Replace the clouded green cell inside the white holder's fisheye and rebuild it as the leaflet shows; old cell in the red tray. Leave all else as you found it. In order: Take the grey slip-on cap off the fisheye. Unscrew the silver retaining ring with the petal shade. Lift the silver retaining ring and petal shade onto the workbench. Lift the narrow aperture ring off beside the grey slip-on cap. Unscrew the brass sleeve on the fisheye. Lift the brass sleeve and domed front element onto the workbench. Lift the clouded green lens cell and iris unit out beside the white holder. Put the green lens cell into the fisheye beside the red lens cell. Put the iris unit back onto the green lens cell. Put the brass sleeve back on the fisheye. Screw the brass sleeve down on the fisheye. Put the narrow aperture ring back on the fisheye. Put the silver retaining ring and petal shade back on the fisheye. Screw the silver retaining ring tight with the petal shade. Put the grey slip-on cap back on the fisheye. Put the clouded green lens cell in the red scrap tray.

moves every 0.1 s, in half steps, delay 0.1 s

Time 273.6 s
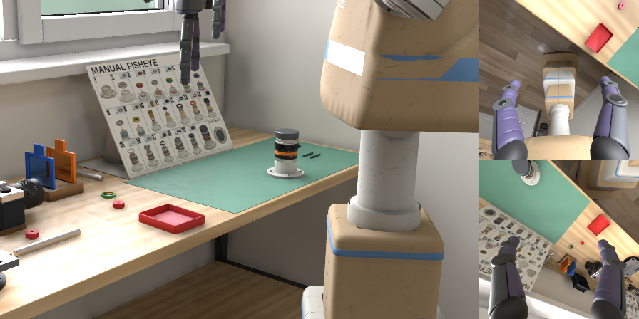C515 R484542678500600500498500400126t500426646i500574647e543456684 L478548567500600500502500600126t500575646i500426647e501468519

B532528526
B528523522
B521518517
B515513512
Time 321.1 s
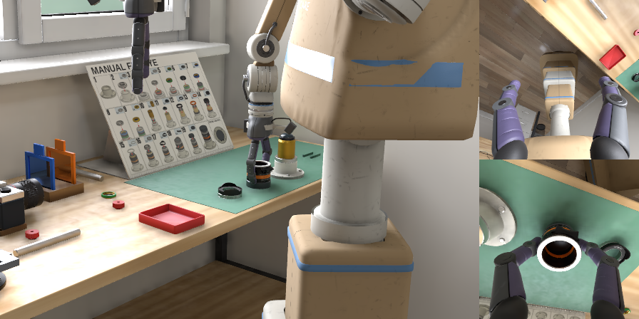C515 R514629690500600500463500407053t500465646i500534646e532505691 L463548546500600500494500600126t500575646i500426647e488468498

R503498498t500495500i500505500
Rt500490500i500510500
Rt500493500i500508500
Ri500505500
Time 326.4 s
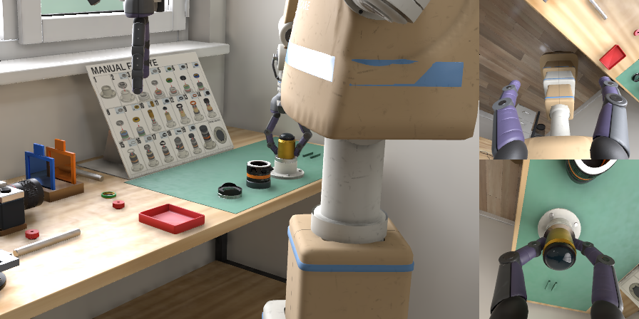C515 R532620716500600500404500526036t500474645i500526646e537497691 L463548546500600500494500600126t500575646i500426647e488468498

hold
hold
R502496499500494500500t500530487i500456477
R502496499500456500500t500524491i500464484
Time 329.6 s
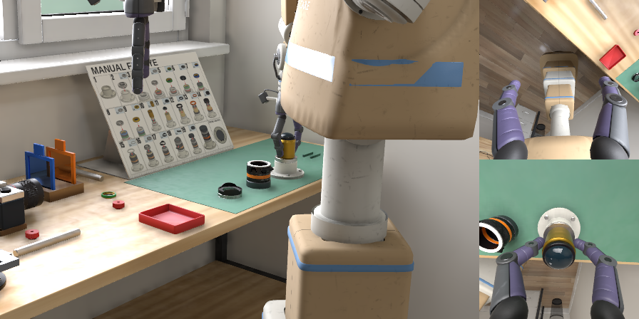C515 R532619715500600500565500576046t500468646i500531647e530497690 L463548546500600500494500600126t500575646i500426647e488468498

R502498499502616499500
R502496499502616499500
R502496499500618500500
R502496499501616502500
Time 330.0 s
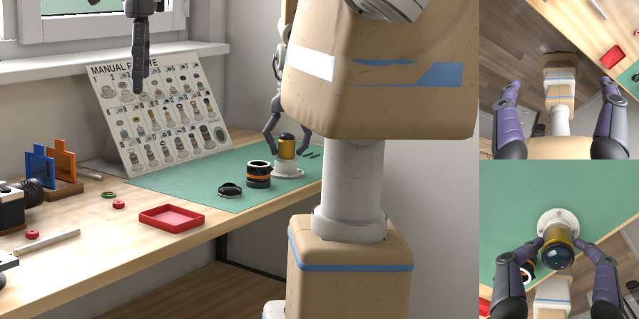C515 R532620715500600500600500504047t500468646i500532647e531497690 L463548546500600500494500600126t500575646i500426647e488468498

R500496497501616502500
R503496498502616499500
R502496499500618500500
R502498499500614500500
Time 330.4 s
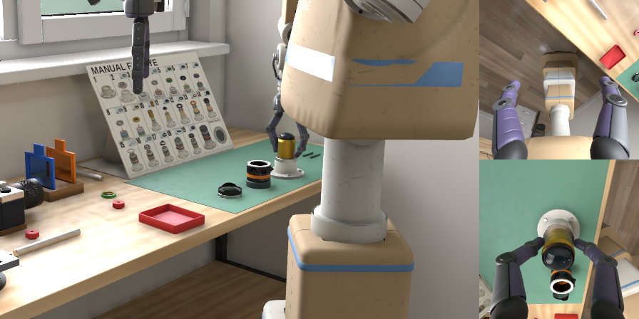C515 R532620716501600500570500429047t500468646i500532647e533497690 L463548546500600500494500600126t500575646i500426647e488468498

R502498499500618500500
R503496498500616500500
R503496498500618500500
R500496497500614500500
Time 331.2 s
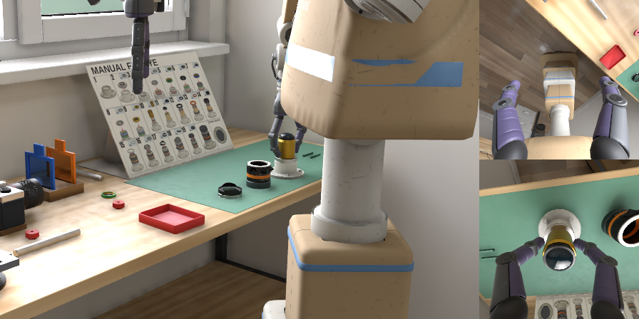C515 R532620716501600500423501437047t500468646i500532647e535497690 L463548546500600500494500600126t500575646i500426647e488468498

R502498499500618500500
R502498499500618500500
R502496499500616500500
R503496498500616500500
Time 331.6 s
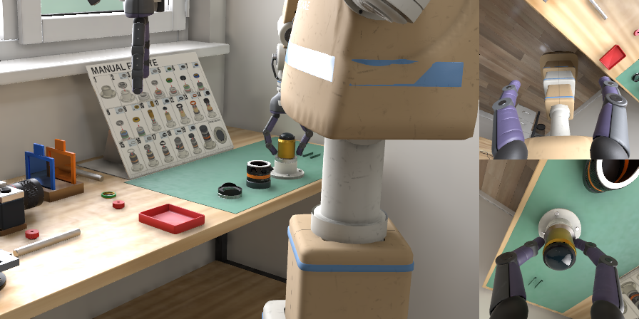C515 R532620716501600500401501515047t500468646i500532647e536497691 L463548546500600500494500600126t500575646i500426647e488468498

R500496497501608502500t500504500i500495500
R502496496500568500500
R502496499t500504500i500495500
R503498500500502500500t500504500i500500499
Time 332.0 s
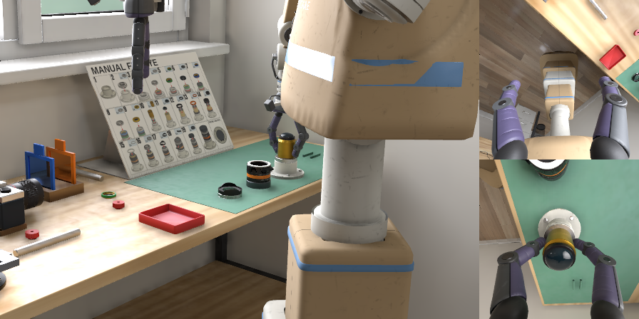C515 R532619715501600499428501569042t500471646i500529647e537497691 L463548546500600500494500600126t500575646i500426647e488468498

R503498498501490502500t500502500i500496499
R503496498500452500500t500505499i500492498
R502496499500410500500t500508498i500486497
R502496499500388500500
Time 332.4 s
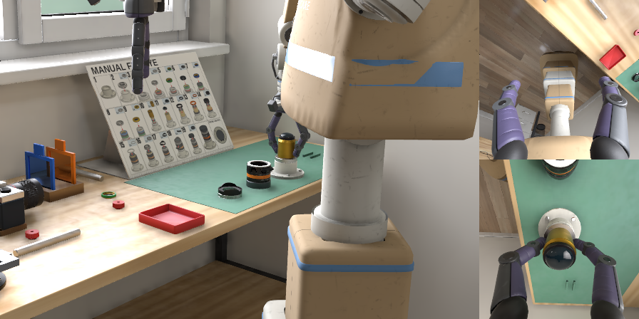C515 R532620716501600499415501552040t500472646i500528646e537497691 L463548546500600500494500600126t500575646i500426647e488468498

R502496496500382500500t500509498i500486497
R502496496500382500500
R503496498500384500500
R503496498500386500500
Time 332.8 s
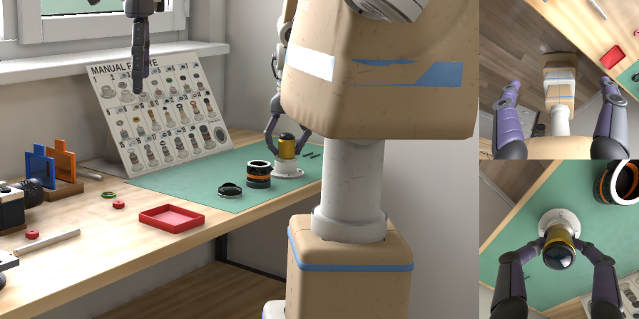C515 R532620716501600500404501472039t500472646i500528646e536497690 L463548546500600500494500600126t500575646i500426647e488468498

R503496498500382500500
R503496498500382500500
R503496498500386500500
R503496498500384500500
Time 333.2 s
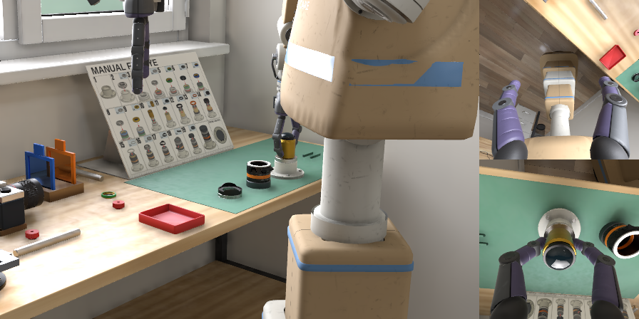C515 R531619716501600500456500410039t500472646i500528647e534497690 L463548546500600500494500600126t500575646i500426647e488468498

R503496498500384500500
R502496499500382500500
R502496499500382500500
R503496500500384500500
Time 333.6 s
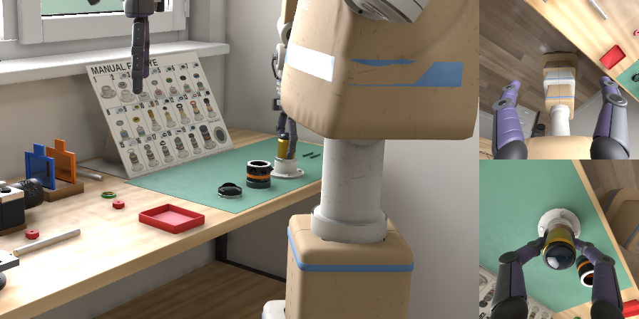C515 R531619715500600500536500407039t500472646i500528647e533497690 L463548546500600500494500600126t500575646i500426647e488468498

R503496500500382500500
R503496500500384500500
R502496499500382500500
R502496499500382500500
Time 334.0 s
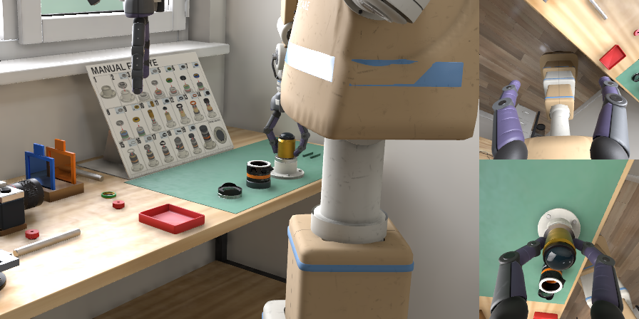C515 R531619715501600500593499464039t500472646i500528647e532497690 L463548546500600500494500600126t500575646i500426647e488468498

R502496499500384500500
R502496499500384500500
R502496499500384500500
R502496499500386500500
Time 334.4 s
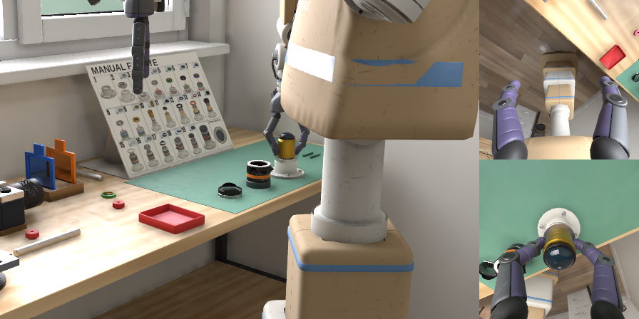C515 R532619715501600500589499545039t500472646i500528647e530497690 L463548546500600500494500600126t500575646i500426647e488468498

R502496499500392500500t500507498i500490497
R502496499500432500500t500502499i500497499
Rt500499500i500501500
R500498497498496501500t500497500i500503500
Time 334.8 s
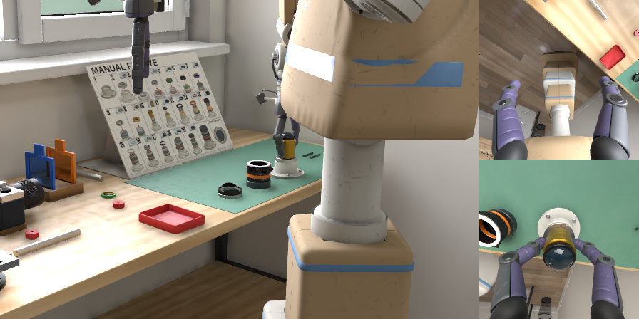C515 R532619715501600500547499588041t500471646i500528647e528497690 L463548546500600500494500600126t500575646i500426647e488468498

Rt500497500i500504500
hold
hold
R503496498501508502500
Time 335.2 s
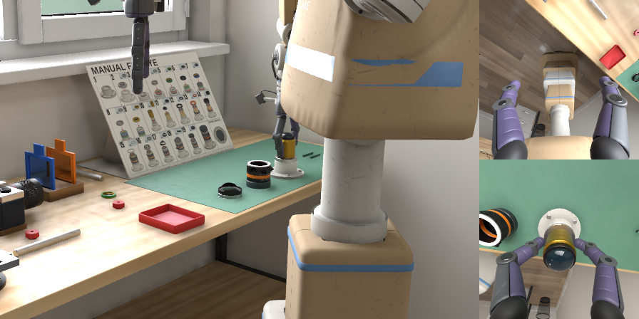C515 R531620715501600500546500589047t500468646i500532647e528497690 L463548546500600500494500600126t500575646i500426647e488468498

R502496499503546500500
R502496499501588502500
R503496498501610502500
R503496498500616500500
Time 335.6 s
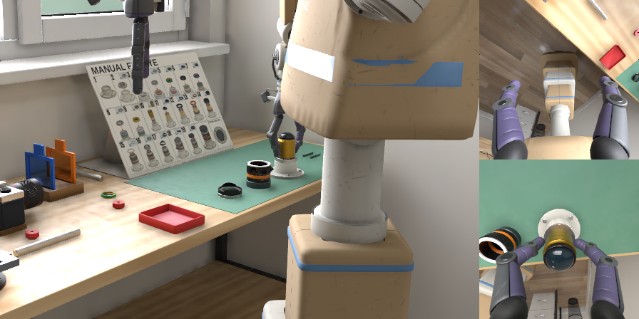C515 R531619716500600500578500563048t500468646i500532647e529497690 L463548546500600500494500600126t500575646i500426647e488468498

R503496498500618500500
R503496498500618500500
R502496499500616500500
R503496498500616500500
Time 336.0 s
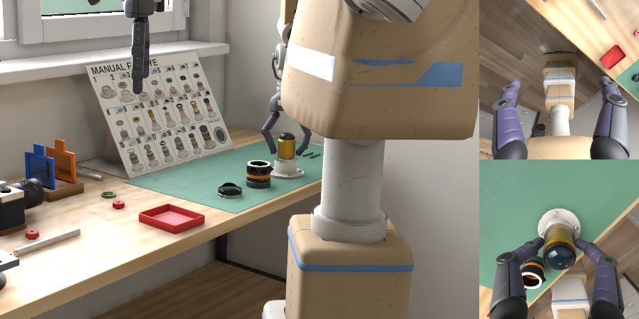C515 R531619715500600500599500483048t500468646i500532647e531497690 L463548546500600500494500600126t500575646i500426647e488468498

R503496498500616500500
R502498499500616500500
R502498499500616500500
R502496499500616500500
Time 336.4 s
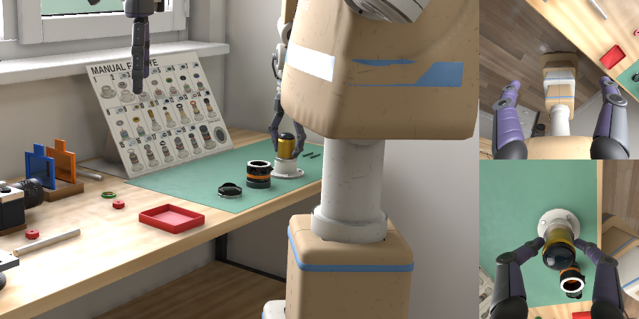C515 R531620716501600500554499416048t500468646i500532647e532497690 L463548546500600500494500600126t500575646i500426647e488468498

R503496498500614500500
R503496498500618500500
R502496499500614500500
R502496499500616500500
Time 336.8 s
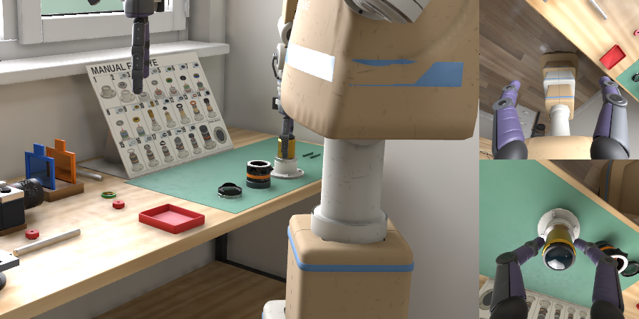C515 R532619715500600499474499403048t500468646i500532647e534497690 L463548546500600500494500600126t500575646i500426647e488468498

R503498498500616500500
R503498498500616500500
R503496498500616500500
R502496499500614500500
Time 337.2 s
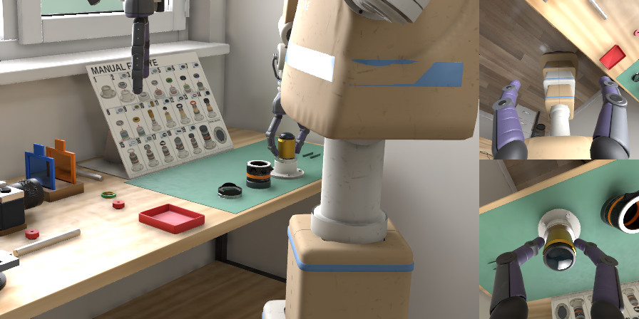C515 R532619716500600499411500454048t500468646i500532647e535497690 L463548546500600500494500600126t500575646i500426647e488468498

R502496499500616500500
R502496499500610500500t500505500i500495500
R502496496500572500500
Rt500505500i500495500
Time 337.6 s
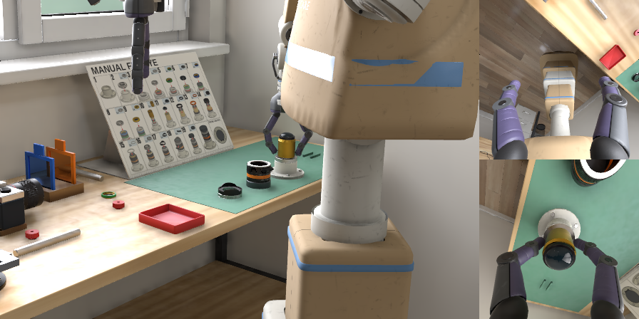C515 R532619716500600499404500530043t500470646i500530647e536497690 L463548546500600500494500600126t500575646i500426647e488468498

Rt500501500i500499500
R502498499501490502500t500503499i500494498
R502498499501452502500t500507498i500489497
R502496499500410500500t500509497i500486496
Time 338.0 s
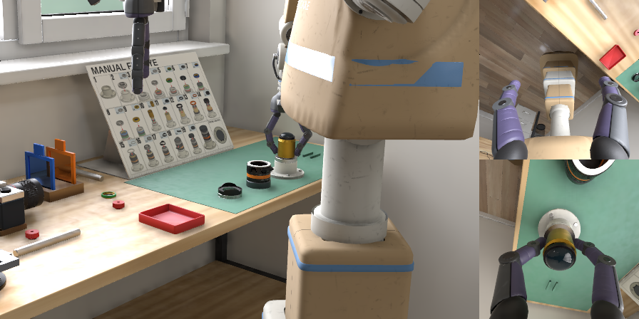C515 R532619715500600500404500528040t500472646i500528646e537497691 L463548546500600500494500600126t500575646i500426647e488468498

R502496499500388500500i500487497
R502496499500382500500t500509498i500487497
R502496499500384500500
R502496499500384500500
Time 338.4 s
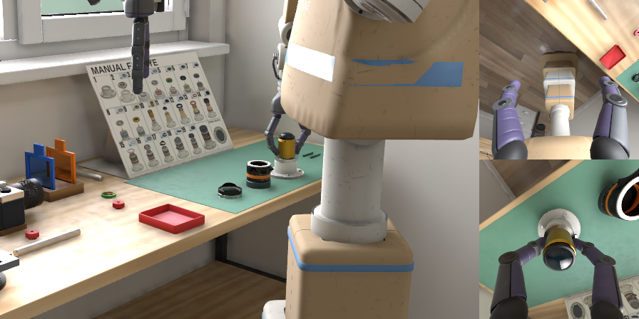C515 R532619716500600499412500453038t500473646i500528646e535497690 L463548546500600500494500600126t500575646i500426647e488468498

R502496496501382502500
R502496496501384502500
R502496496500384500500
R503496498502382499500
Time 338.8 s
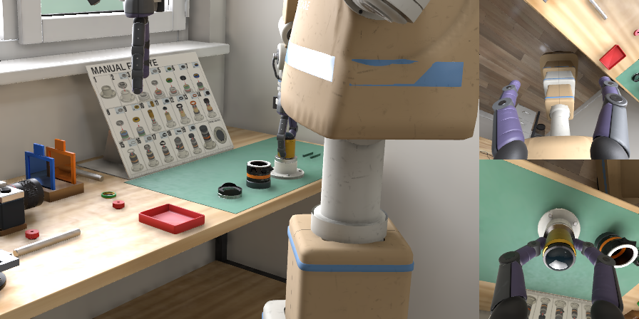C515 R532619716500600500476500403038t500472646i500527646e534497690 L463548546500600500494500600126t500575646i500426647e488468498

R503496498500384500500
R503496498500382500500
R502496499500384500500
R503496498500386500500
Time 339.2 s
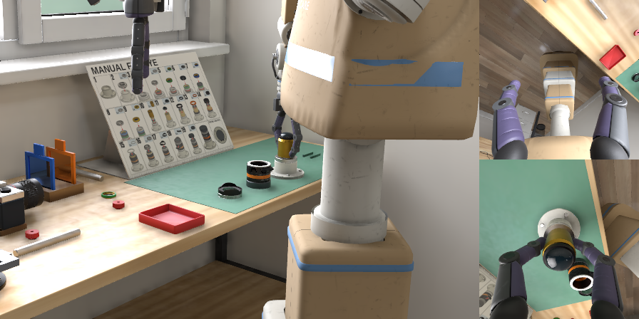C515 R532619716500600500556500417038t500472646i500527646e532497690 L463548546500600500494500600126t500575646i500426647e488468498

R503496498500384500500
R502496499500384500500
R502496499500384500500
R502496499501382502500
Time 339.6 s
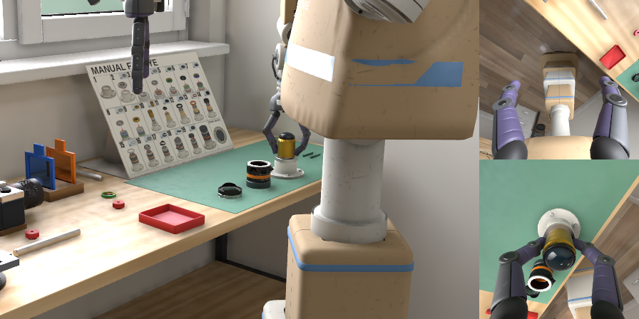C515 R531619716501600500599499484038t500472646i500527646e531497690 L463548546500600500494500600126t500575646i500426647e488468498

R503496498501384502500
R503496498500384500500
R502496499500386500500
R502496499500392500500t500507498i500491498
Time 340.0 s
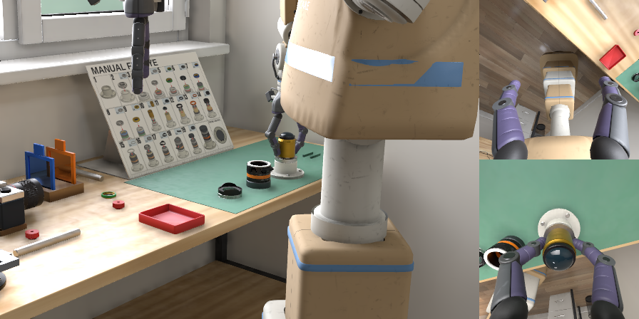C515 R532619716500600500578500562038t500472646i500527646e529497690 L463548546500600500494500600126t500575646i500426647e488468498

R502496499500430500500t500502499i500497499
Rt500499500i500501500
Rt500497500i500503500
R503496498501508502500t500497500i500503500
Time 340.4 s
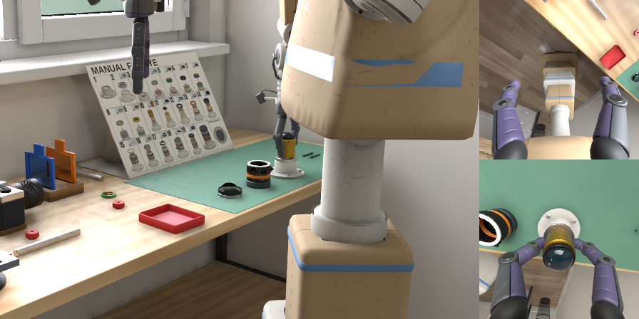C515 R531619716500600500547500588041t500471646i500528646e528497690 L463548546500600500494500600126t500575646i500426647e488468498

R503494498501548502500
R502494496500590500500
R502494496500612500500t500499500i500501500
R500494497500616500500i500501500
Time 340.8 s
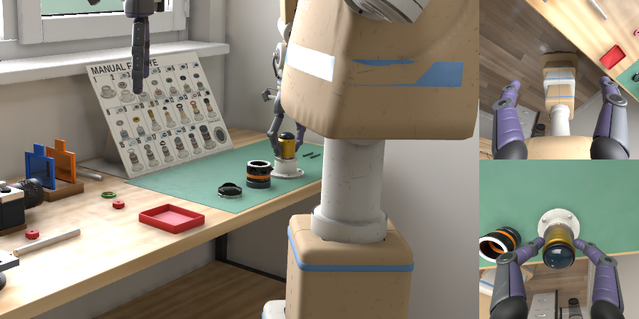C515 R532619716500600500579500562046t500468646i500531646e529497690 L463548546500600500494500600126t500575646i500426647e488468498

R503494498500618500500
R503494498500616500500
R503494498500614500500
R502494499500618500500
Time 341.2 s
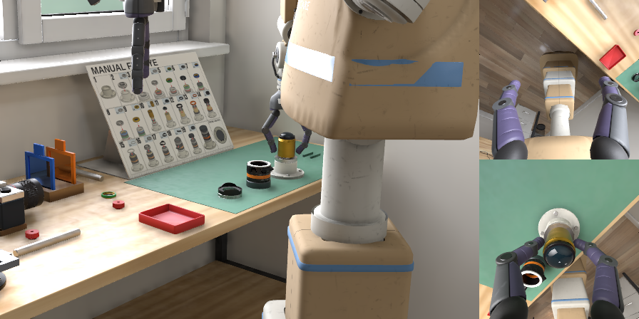C515 R532618715501600500599499483047t500468646i500531646e530496690 L463548546500600500494500600126t500575646i500426647e488468498

R502494499500616500500
R503494498500616500500
R502494499500614500500
R502494499500616500500
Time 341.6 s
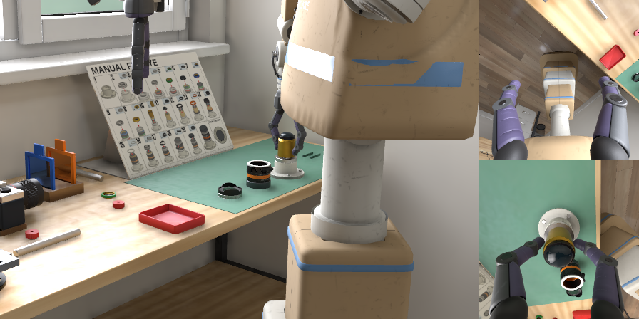C515 R531618715500600500554499416047t500468646i500532646e532495690 L463548546500600500494500600126t500575646i500426647e488468498

R503494498500616500500
R503494498500616500500
R502494499500614500500
R502492499500618500500
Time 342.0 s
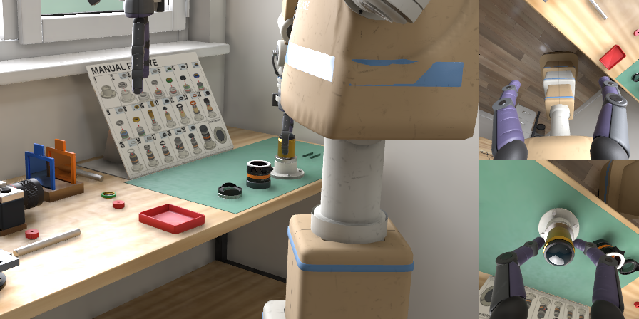C515 R532617716500600499474500403047t500468646i500532646e534495690 L463548546500600500494500600126t500575646i500426647e488468498

R503492498500618500500
R503494498500614500500
R502494499500614500500
R502494499500616500500
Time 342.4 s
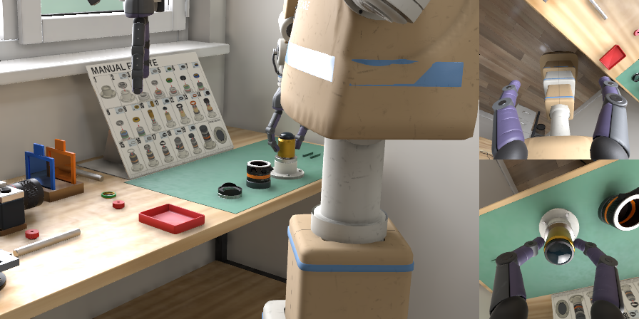C515 R532617715500600499411500455047t500468646i500532646e535494690 L463548546500600500494500600126t500575646i500426647e488468498

R502494499500616500500
R502494499501616502500
R503494498500616500500
R502494496500610500500t500505500i500495500
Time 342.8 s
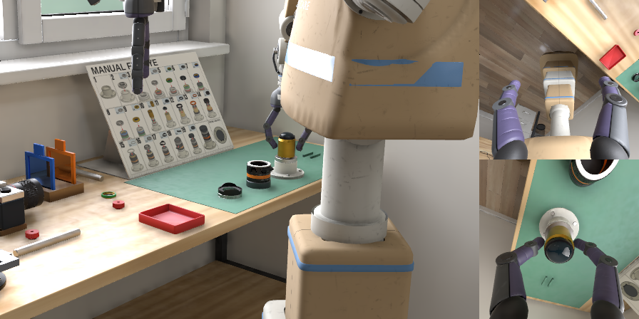C515 R531616716499600500406500534047t500468646i500532646e537494690 L463548546500600500494500600126t500575646i500426647e488468498

R500494497500570500500
R502496499t500505500
Rt500501500i500499500
Rt500504499i500494499
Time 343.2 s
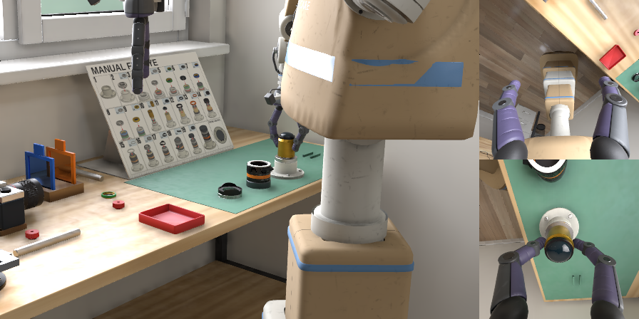C515 R532616716500600500428500569041t500471646i500529647e539494690 L463548546500600500494500600126t500575646i500426647e488468498

Rt500507498i500489497
Rt500509498i500487497
R502496499500494500500
R502496496501454502500t500510498i500487497
R502496496501412502500
R502496496500390500500
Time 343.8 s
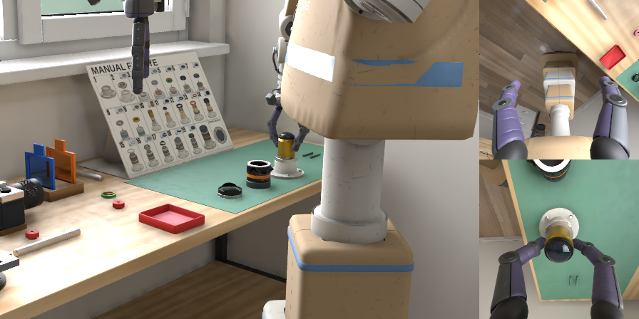C515 R531616716499600500419500559039t500472646i500527646e538494690 L463548546500600500494500600126t500575646i500426647e488468498

R500496497500382500500
R500498497500382500500
R500498497500384500500
R502496496500384500500
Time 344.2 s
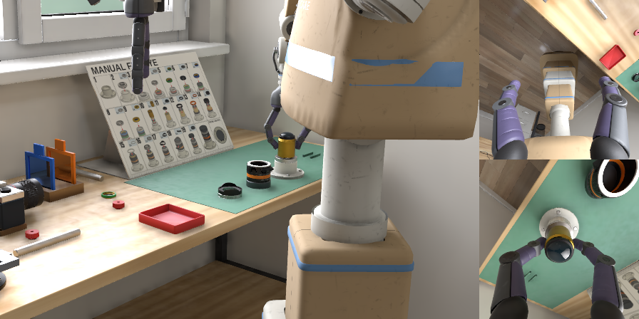C515 R532616716500600500401500483039t500472646i500528646e536493690 L463548546500600500494500600126t500575646i500426647e488468498

R502496496500384500500
R503496498500382500500
R503496498500382500500
R503496498500384500500
